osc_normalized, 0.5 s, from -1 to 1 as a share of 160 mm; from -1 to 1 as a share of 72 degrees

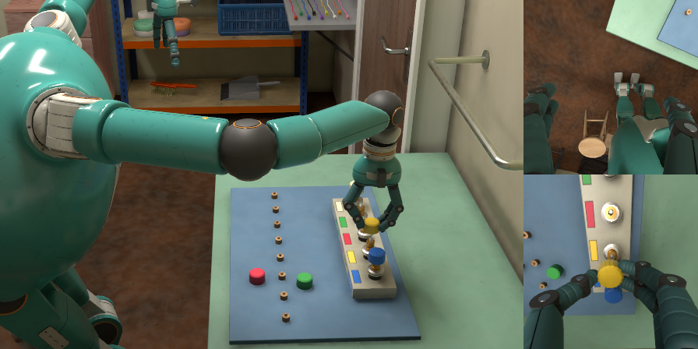R 582 -367 127, -1 0 -100, 96 -29 -1, 22, tips 0 -22 145, 12 17 146, -12 17 146. L 323 207 313, 0 0 -100, 0 -100 0, 126, tips 0 75 145, 12 -74 147, -12 -74 147. Base. Camera -6 -1393 880, 29 82 -49, 94 -33 0

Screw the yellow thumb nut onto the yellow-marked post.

[0.016, 0.044, -0.084, 0.000, 0.000, 0.058, 0.88, 0.000, 0.000, 0.000, 0.000, 0.000, 0.000, 0.000, 0.000, 0.000, 0.000, 0.000, 0.000, 0.000, 0.000, 0.000, -1.00, 0.000, 0.000, 0.000, 0.000, 0.000, 0.000, 0.000, 0.000, 0.000, 0.000, 0.000, 0.000]
